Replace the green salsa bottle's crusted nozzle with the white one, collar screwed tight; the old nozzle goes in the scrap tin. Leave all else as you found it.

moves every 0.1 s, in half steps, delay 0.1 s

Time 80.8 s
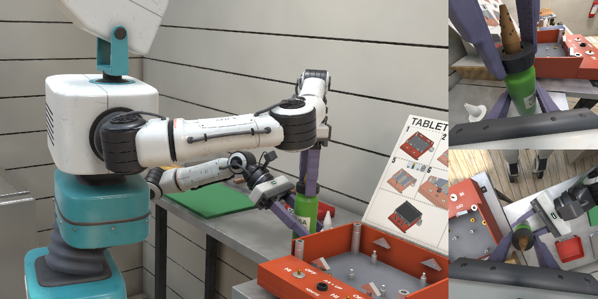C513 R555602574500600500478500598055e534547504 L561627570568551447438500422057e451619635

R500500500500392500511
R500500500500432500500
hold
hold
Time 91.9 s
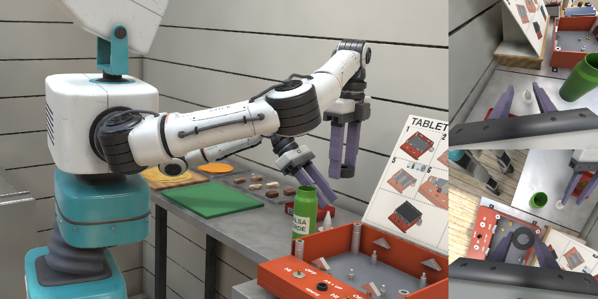C513 R569583548500600500566500575056e531536487 L577620603562567460445501416052e466602641

hold
hold
hold
L499516502
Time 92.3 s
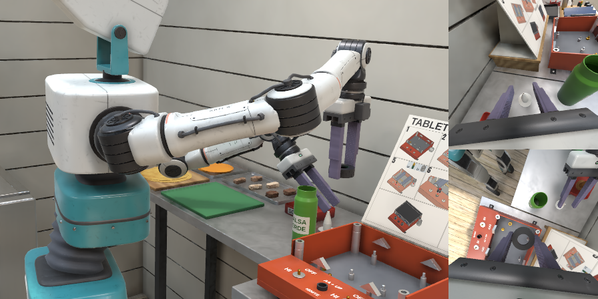C513 R569583548500600500566500575056e531536486 L577621600562567460445500416052e467602639

L499534502
L500544504
L500546504
L499546502
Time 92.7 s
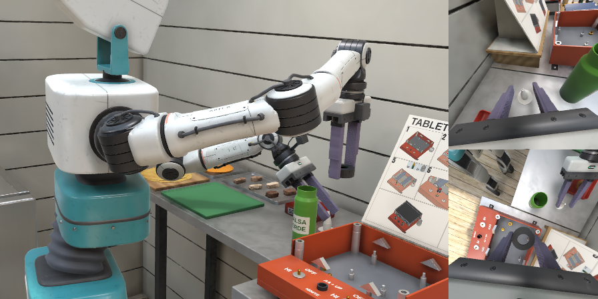C513 R569583548500600500566500575056e531536486 L577628601562567460445500416052e465604639

L499538502500500500466
L499522502
hold
hold
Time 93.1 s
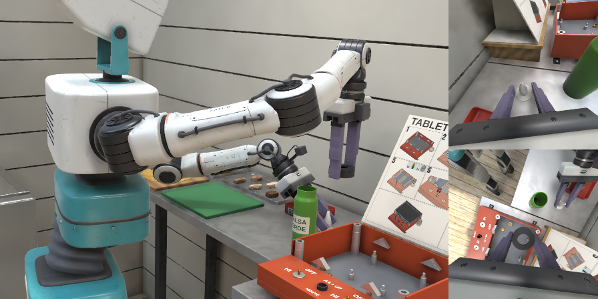C513 R569583548500600500566500575056e531536486 L577635601562567459445500417035e463607638

hold
hold
hold
L500500500500500500496
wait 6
L498472499
L498440496
